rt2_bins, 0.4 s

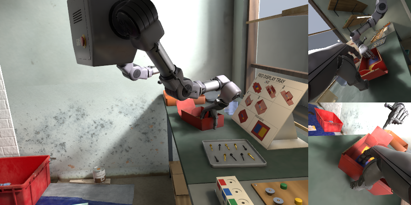R 520 -36 17, -14 2 -99, -1 100 2, 69, tips 15 4 124, 24 89 125, 5 88 124, -11 40 66, -27 38 59. L 560 233 126, 0 -53 -85, 0 85 -53, 47, tips 15 -4 123, 24 -88 123, 5 -44 75, -11 -40 66, -27 -38 60. Base. Camera -312 -893 450, 49 84 -25, 85 -52 -5

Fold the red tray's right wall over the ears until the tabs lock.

0 128 128 128 128 128 128 51 128 128 128 128 128 128 128 128 128 128 128 128 128 128 128 128 162 120 128 128 133 104 128 133 129 129 122 129 128 128 128 128 128 128 128 128 128 128 128 128
